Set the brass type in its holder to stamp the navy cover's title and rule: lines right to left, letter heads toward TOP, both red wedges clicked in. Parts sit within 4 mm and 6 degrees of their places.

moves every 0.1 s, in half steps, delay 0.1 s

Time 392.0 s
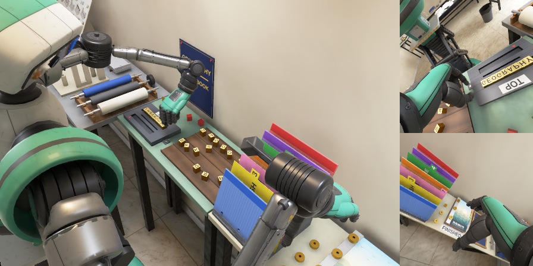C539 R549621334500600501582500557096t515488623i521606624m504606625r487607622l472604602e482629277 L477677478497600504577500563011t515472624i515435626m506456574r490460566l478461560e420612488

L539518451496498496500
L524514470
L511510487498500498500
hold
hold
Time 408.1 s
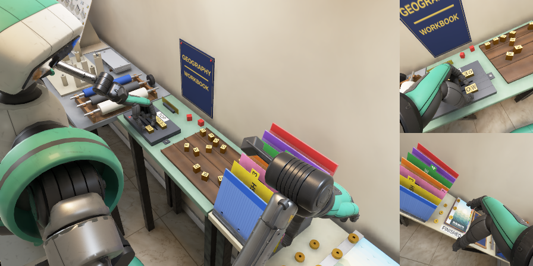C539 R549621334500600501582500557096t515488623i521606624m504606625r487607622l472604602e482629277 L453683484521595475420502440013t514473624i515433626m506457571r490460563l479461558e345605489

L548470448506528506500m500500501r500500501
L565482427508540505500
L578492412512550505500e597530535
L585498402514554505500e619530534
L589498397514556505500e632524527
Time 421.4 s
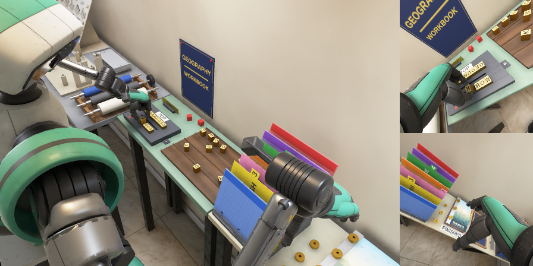C539 R549621334500600501582500557096t515488623i521606624m504606625r487607622l472604602e482629277 L447682492501600500420500441007t515469624i515439625m506455563r490458556l478459551e346605489

hold
hold
hold
L504500496500496500500
L508502493500494500500
L508504493
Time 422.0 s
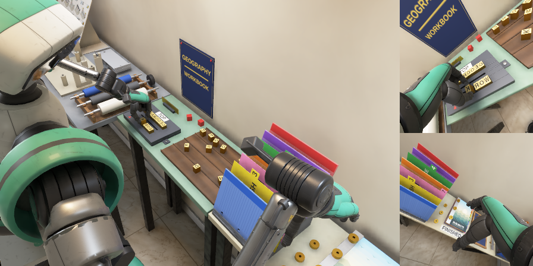C539 R549621334500600501582500557096t515488623i521606624m504606625r487607622l472604602e482629277 L448682491500600500420500439007t515469624i515439625m506455563r490458556l478459551e347605490

L504506498500498502500
L500508500
L498510500
L500512498
L502512496
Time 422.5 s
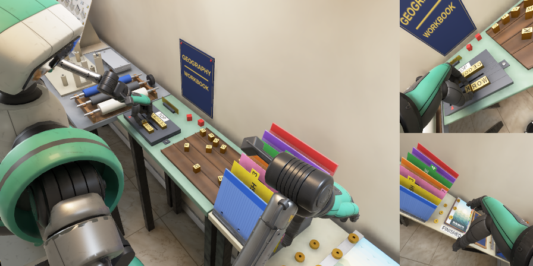C539 R549621334500600501582500557096t515488623i521606624m504606625r487607622l472604602e482629277 L448684491500600499421499438007t515469624i515439625m506455563r490458556l478459551e349606491

hold
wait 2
L500500500t501492498i501507498
Lt500501500i500501500
Li500499500
Lt500501500i500499500
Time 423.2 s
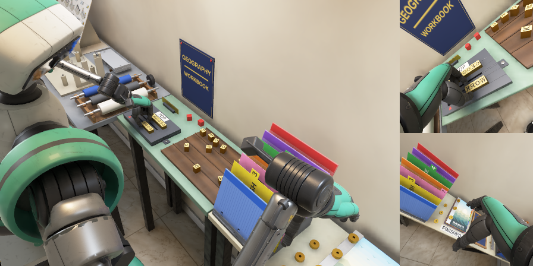C539 R549621334500600501582500557096t515488623i521606624m504606625r487607622l472604602e482629277 L449686491500600500421499438008t515470624i515439626m506455563r490458556l478459551e350607491

Lt500502500i500498500
Lt500502500i500497500
Lt500503500i499496500
Lt500502500
Lt500501500
hold
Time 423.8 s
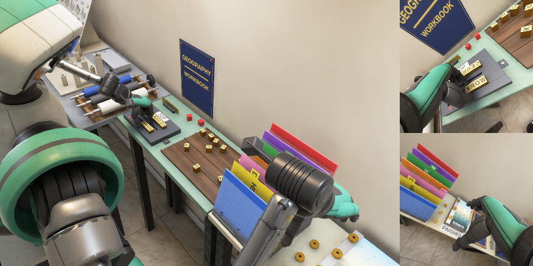C539 R549621334500600501582500557096t515488623i521606624m504606625r487607622l472604602e482629277 L449686491500600500421499438014t514474624i515434626m506455563r490458556l478459551e350607491

L500494500
L500486500i500499499
L504476496500504500500t500498500i500501500m500501512r500502510l501502508
L511466487500510500500
L528464472500524500500
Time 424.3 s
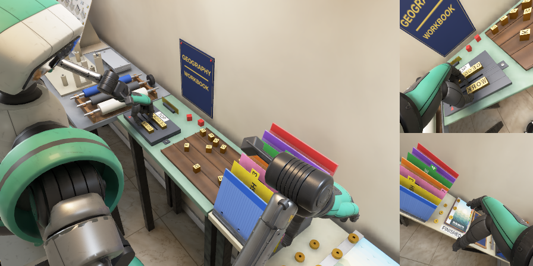C539 R549621334500600501582500557096t515488623i521606624m504606625r487607622l472604602e482629277 L449682490500600500420499440013t515473624i515433625m507457569r490460561l479461555e350606491

L549468452500540500500m500500502r500500502
L569480431500558500500m500500501l500500501e554502524
L586492414498572500500
L597498403498580498500
L601500399498584498500
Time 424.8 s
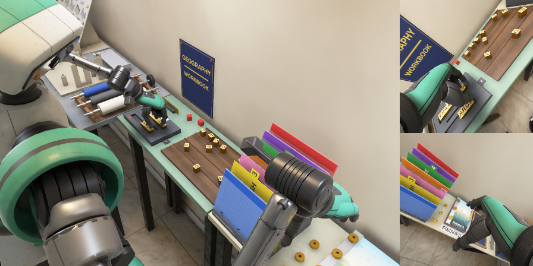C539 R549621334500600501582500557096t515488623i521606624m504606625r487607622l472604602e482629277 L465677474499600500402499481012t515472624i515434626m507457575r490460566l479461560e360607495

L601498397500586498500
L601498397500586498500
L601500397498586500500
L603500398498586500500
L603500398498586498500e653522453
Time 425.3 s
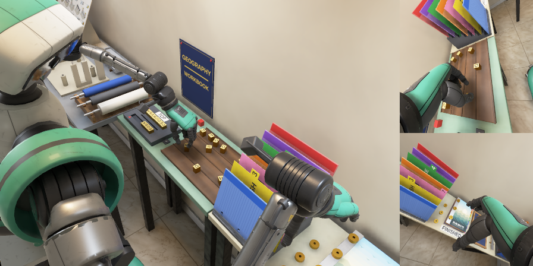C539 R549621334500600500582500557096t515488623i521606624m504606625r487607622l472604602e482629277 L487677451499600501411499546012t515472624i515434626m507457575r490460566l479461560e393609498

L601502397498584498500e650530433
L591506403498578498500e639534418
L578512414498568498500e620536409
L560516436498554498500e590528415
L539516459500536498500
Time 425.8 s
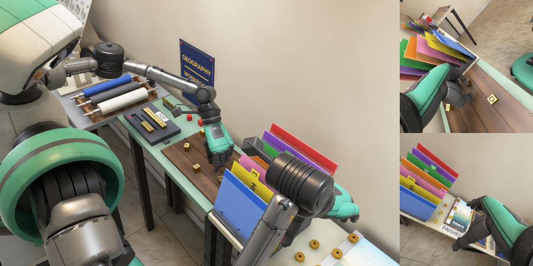C539 R549621334500600500582500557096t515488623i521606624m504606625r487607622l472604602e482629277 L513679425499600500466500594012t515472624i515434626m507457575r490460566l479461560e429616481

L521512480500520498500
L508506493
L502502500
hold
hold
L504504496
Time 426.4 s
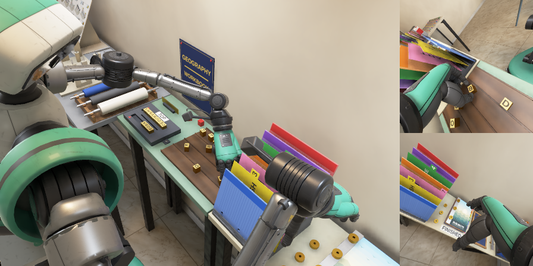C539 R549621334500600501582500557096t515488623i521606624m504606625r487607622l472604602e482629277 L517681421499600500478500598012t515472624i515434626m507457575r490460566l479461560e437619471

L505510492500498500500
L505516492
L502520498
L500520500
L498516500t500497500i500504500
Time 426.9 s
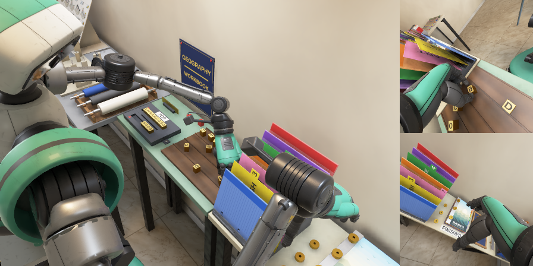C539 R549621334500600501582500557096t515488623i521606624m504606625r487607622l472604602e482629277 L518684420499600500477500597012t515472624i515434626m507456575r490460566l479461560e438621470

L498508500t501495500i501506500
Li501506500
Lt500499499i500503499
Lt501494498i501507498m500500499l500500499
Lt501488496i502512496m500500497r500500497l500500497
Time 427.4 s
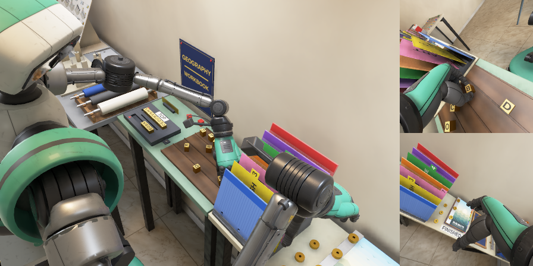C539 R549621334500600501582500557096t515488623i521606624m504606625r487607622l472604602e482629277 L518686420499600500477500597008t515470625i515438626m507456575r490460566l479461560e438622469

L500498500t501484495i502514495l501500497
L500490500t501485496m500500497r500500497
L500478500i502514495m500500497r500500497l501499497
L496464504500496498500m500500497
L491456511500492498500m500500497r500500497
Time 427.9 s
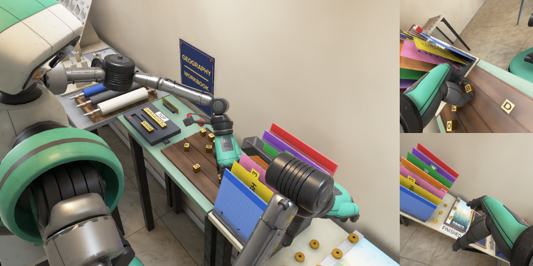C539 R549621334500600501582500557096t515488623i521606624m504606625r487607622l472604602e482629277 L518684420499600500477500597006t515469624i515439625m507456571r490460562l479461556e438621470

L476454528500480500500m500500497r500500497l500500498e465468549
L459458545502468502500
L437472569502450502500m500500497r500499498l500500498
L420486582500438500500
L408494593500430500500m500500497r499499499l500499499e365464582
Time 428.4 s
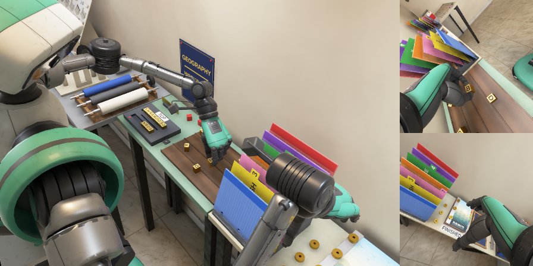C539 R549621334500600501582500557096t515488623i521606624m504606625r487607622l472604602e482629277 L508674431500600501451499587006t515469624i515439625m507456566r491460558l479460552e426614483

L404498595498428500500e362462564
L404498595498428500500m500499498r499499499l500499499
L404498595500426502500
L404498595500426502500
L405500597500426502500r500498499l500499499
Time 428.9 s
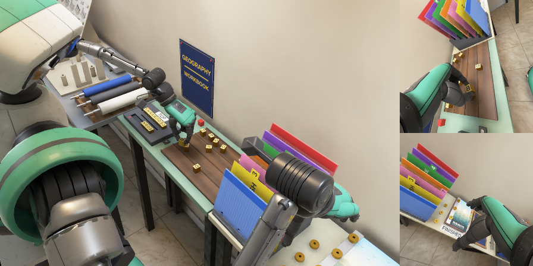C539 R549621334500600501582500557096t515488623i521606624m504606625r487607622l472604602e482629277 L487674452501600500412500547007t515469624i515439625m507455563r490459557l478459551e391607498

L405500597500426502500
L405500599500426502500
L405500599502426502500
L407502597502426504500
L414506590500432504500
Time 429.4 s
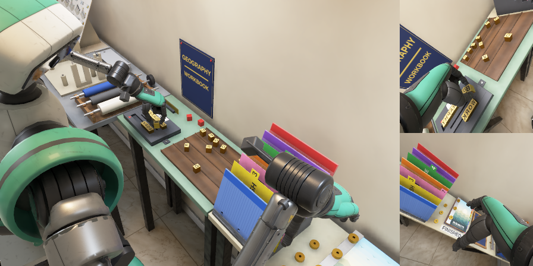C539 R549621334500600501582500557096t515488623i521606624m504606625r487607622l472604602e482629277 L460674479501600500402501479007t515469624i515439625m507455563r490457556l478458550e358606494

L425516579500440502500
L444528560502456502500
L461534541502470502500
L479532522500484502500
L493524509
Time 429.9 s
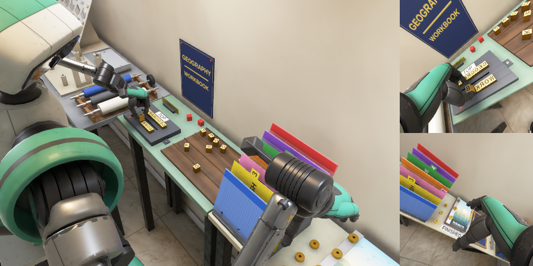C539 R549621334500600501582500557096t515488623i521606624m504606625r487607622l472604602e482629277 L445679495500600500419500442007t515469624i515439625m507455563r490457556l478458550e344604488

L498514500
L500506500
hold
hold
L500498500
L502500498500498500500
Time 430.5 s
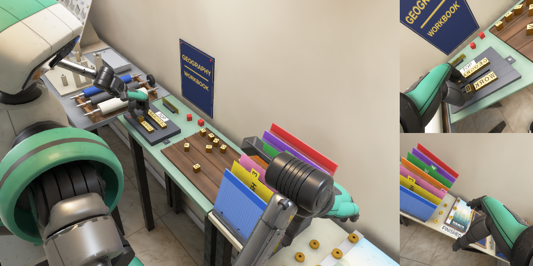C539 R549621334500600501582500557096t515488623i521606624m504606625r487607622l472604602e482629277 L445682495500600500419500441007t515469624i515439625m507455563r490457556l478458550e345604488

L504502498502496498500
L504504496502496498500
L502504498500498498500
L500506500
L500510500
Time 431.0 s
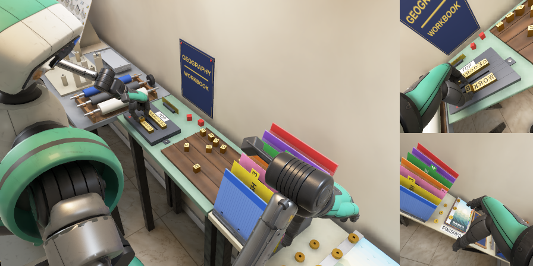C539 R549621334500600501582500557096t515488623i521606624m504606625r487607622l472604602e482629277 L446683495501600500421501439007t515469624i515439625m507455563r490457556l478458550e346605489

L500512498
L502512496
L502510496
L502504498
hold
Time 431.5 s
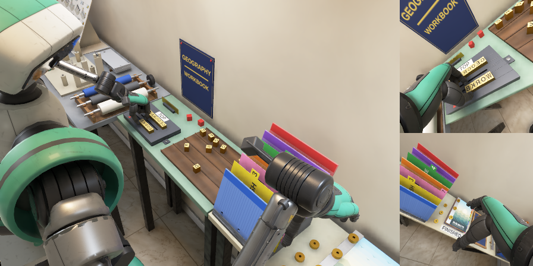C539 R549621334500600501582500557096t515488623i521606624m504606625r487607622l472604602e482629277 L446686494501600500421501439007t515469624i515439625m507455563r490457556l478458550e347605489

hold
Lt501492498i501507498
Lt500499500i500500501
Lt500501500i500499500
L500500500t500502500i500499500
Lt500502500i500498499
Lt500502500i500497500
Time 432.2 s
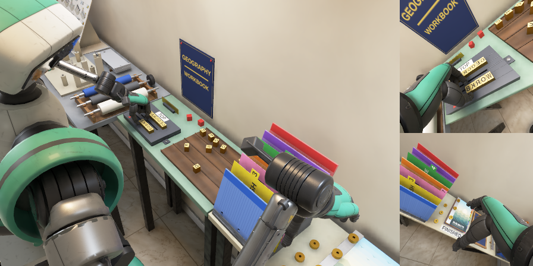C539 R549621334500600501582500557096t515488623i521606624m504606625r487607622l472604602e482629277 L446686494501600500421501439010t515471625i515438626m507455563r490457556l478458550e347605490

Lt500503500i499496500
hold
Li500498500
Lt501500500
L500496500t500499500
L500486500
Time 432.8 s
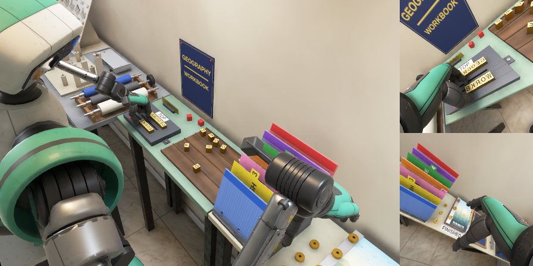C539 R549621334500600501582500557096t515488623i521606624m504606625r487607622l472604602e482629277 L446686494501600500421501439015t515474624i515434625m507455563r490457556l478458550e347605490

L504474498500498500500t500496499i500503499m499501511r500503510l501503509
L512466493t501491498i501509498m499502509r500503508l501503508
L529464484500496500500t501497499i500503499m499501509r500502508l501502507
L552468474500494500500t501494499i501505499m500500501r500500501l500500501
L576478463500490502500t500504501i499495501m500499502r500500502l500500501e589506540
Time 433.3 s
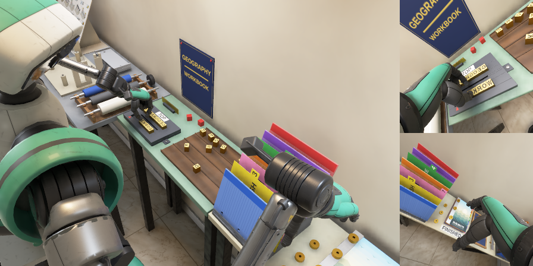C539 R548621334500600501582500557096t515488623i521606624m504606625r487607622l472604602e482629277 L450679492502600500422501437005t515468623i516439624m506457573r490460565l479461559e348605490

L595490453500488502500l500500501
L606496446502486502500
L610502440500484500500
L610500440500484500500
L612500442500486500500e648514490
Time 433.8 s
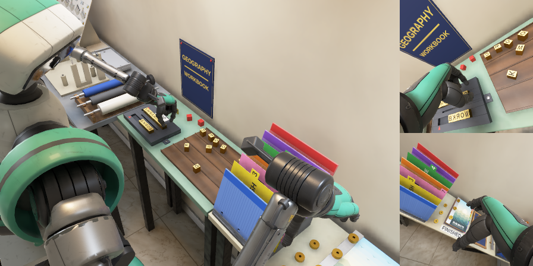C539 R549621334500600500582500557096t515488623i521606624m504606625r487607622l472604602e482629277 L472677481500600500429500430011t515471624i515435625m506456574r490460566l479461560e378608499

L612500442500486500500e643512476
L612500440502486500500e636512462
L610500440502486500500e629514449
L610500440500486500500e620514439
L600506445500486498500e606514434
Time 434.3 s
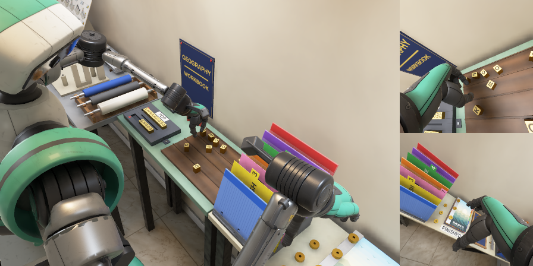C539 R549621334500600500582500557096t515488623i521606624m504606625r487607622l472604602e482629277 L500677466499600500439500421011t515472624i515435625m506456574r490460566l479461560e413612491

L589512452500488498500
L568514465502492498500
L544516477500494498500
L523514488
hold
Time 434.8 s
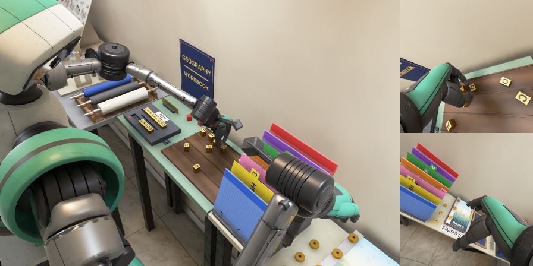C539 R549621334500600501582500557096t515488623i521606624m504606625r487607622l472604602e482629277 L521680455500600500447499415011t515472624i515435625m506456574r490460566l479461560e433616477

hold
hold
L500502506
L503508510
L503514508
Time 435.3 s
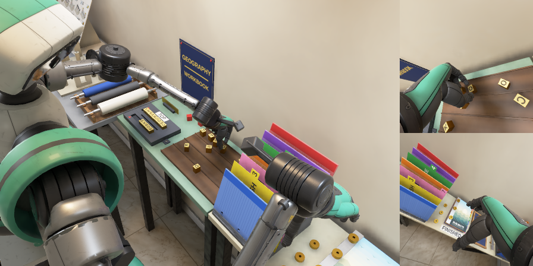C539 R549621334500600501582500557096t515488623i521606624m504606625r487607622l472604602e482629277 L521681456500600500447500415011t515472624i515435625m506456574r490460566l479461560e434616476

L502518502
L500518500
L500516500t500498500i500501500
L500510500t500495500i500504500
hold
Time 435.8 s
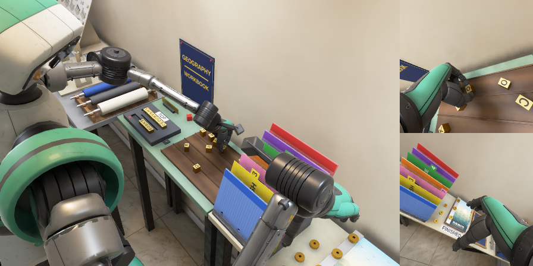C539 R549621334500600501582500557096t515488623i521606624m504606625r487607622l472604602e482629277 L522685456500600500447500415011t515471624i515435625m506456574r490460566l479461560e434618475

Lt500496500i500504500
Lt500498499i500503499
Lt500493498i501508498m500501498r500500498l500500498
Lt501487496i502513496m500500497r500500497l501500497
Lt501486496m500500497
L498496500t501485496i502513496m500500497r500500497l501499497
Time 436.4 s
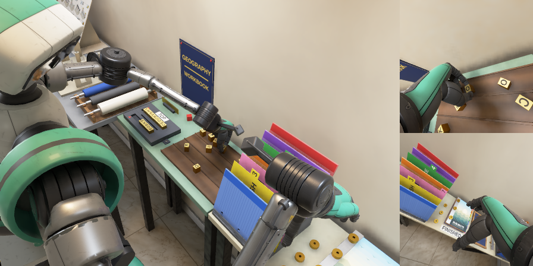C539 R549621334500600501582500557096t515488623i521606624m504606625r487607622l472604602e482629277 L522686456500600500447500415006t515469624i515438625m506456573r490460564l479461558e434619475

L498488500m500500497r500500497
L500478500m500500497l500500498
L498466502500504500500m500500497r500500497l500500498
L492458505500510502500e487472519
L479456512500526502500m500500497r500499497l500499498
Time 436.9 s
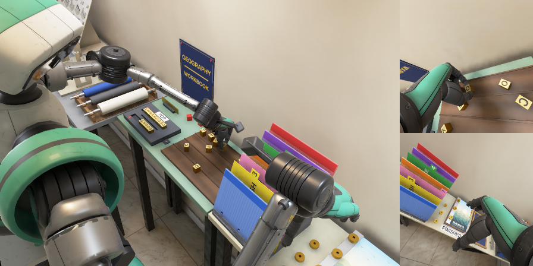C539 R549621334500600501582500557096t515488623i521606624m504606625r487607622l472604602e482629277 L522682456500600500446500416006t515468624i515438625m506456568r490460560l479460554e434617476

L463460519500546500500
L444474532500568500500m500500497r500499498l500499498
L431486539498586500500e381476577
L423496542498596500500m500499498r500499499l500499499e368476567
L421498540498598500500e373474551
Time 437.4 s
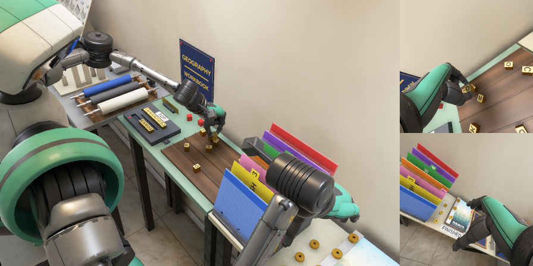C539 R549621334500600501582500557096t515488623i521606624m504606625r487607622l472604602e482629277 L513674461500600501419500441006t515467624i515438625m506456565r490459557l478459552e416610490

L428500535498590500500e398460533
L438498532498580500500t502487496m500500499r499499499e427450519
L446498532498572500500e447466510
L448498532498570500500e454494505
L446498532496570500500
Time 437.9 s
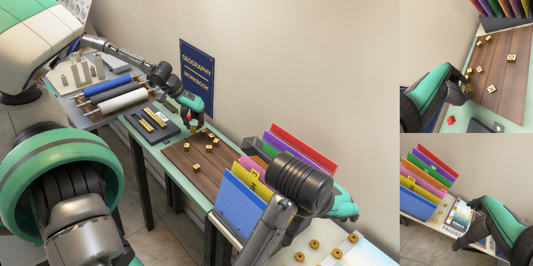C539 R549621334500600501582500557096t515488623i521606624m504606625r487607622l472604602e482629277 L494674471500600501402499520006t515468624i515438625m506455563r490458556l478458551e393601498

L444500530496572500500
L436500535498582502500
L431500539498592502500
L423500542498600502500e506514500
L419500542496606500500e516506499
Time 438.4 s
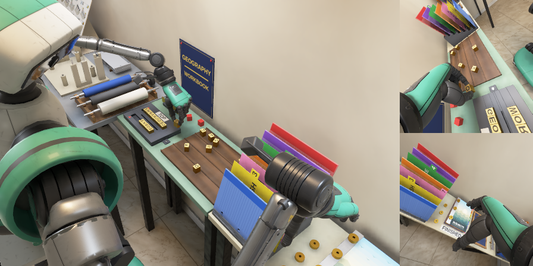C539 R549621334500600501582500557096t515488623i521606624m504606625r487607622l472604602e482629277 L481674478500600501430499571006t515468624i515438625m506455563r490458556l478458551e385606499

L417498544496608502500e524502498
L419496544498606502500e526500498
L419498544500606502500e522498498
L419500544500606502500e514494499
L423506542498598504500e508496499
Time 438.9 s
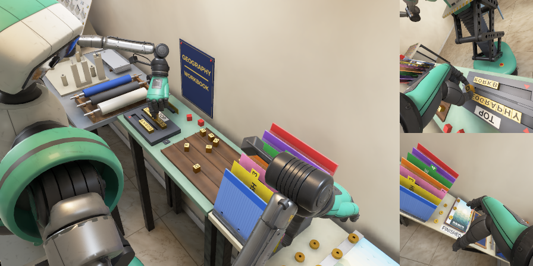C539 R549621334500600501582500557096t515488623i521606624m504606625r487607622l472604602e482629277 L459674490502600500521499598006t515468624i515438625m506455563r490458556l478458551e388607498

L432512537500586504500e498498500
L448522528500566504500e498502500
L463532519500548504500
L479534510500526504500
L490528505500512502500
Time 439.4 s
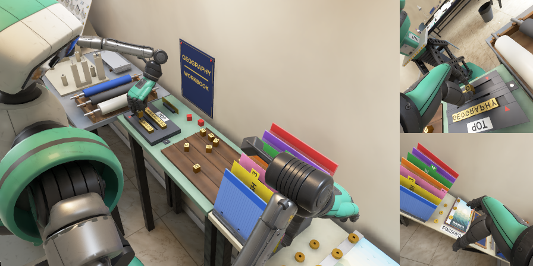C539 R549621334500600501582500557096t515488623i521606624m504606625r487607622l472604602e482629277 L444678498501600500577500563006t516468624i515438625m506455563r490458556l478458551e388607498

L498516502
L500506500502500500500
hold
hold
hold
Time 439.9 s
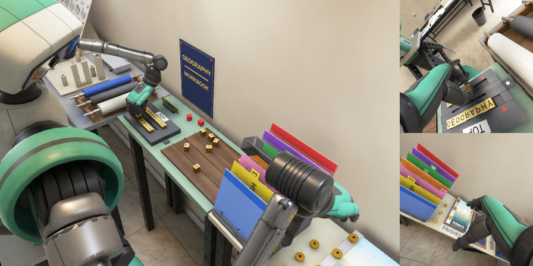C539 R549621334500600501582500557096t515488623i521606624m504606625r487607622l472604602e482629277 L442682499500600500581500559006t516468624i515438625m506455563r490458556l478458551e388608498

L502498496
L506500494
L506502494
L502504498
L500506500
L500510500
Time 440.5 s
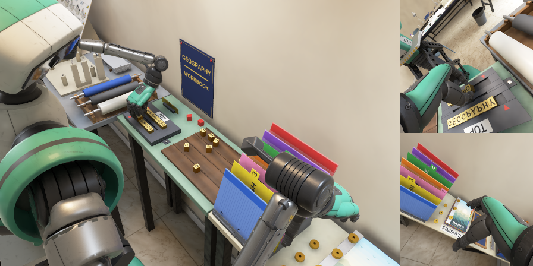C539 R549621334500600501582500557096t515488623i521606624m504606625r487607622l472604602e482629277 L443683498500600500580500559006t515468624i515438625m506455563r490458556l478458551e389608498

L500512498
L502512496
hold
hold
hold
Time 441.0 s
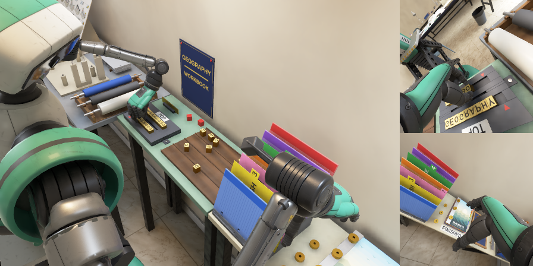C539 R549621334500600501582500557096t515488623i521606624m504606625r487607622l472604602e482629277 L444685497500600500580500559006t516468624i515438625m506455563r490458556l478458551e390609498

Lt501490497i502510497r500499500
L500500500t500497499i500504499
Lt500501500i500499500r500501500
Lt500501500r500501500
Lt500501500i500498500
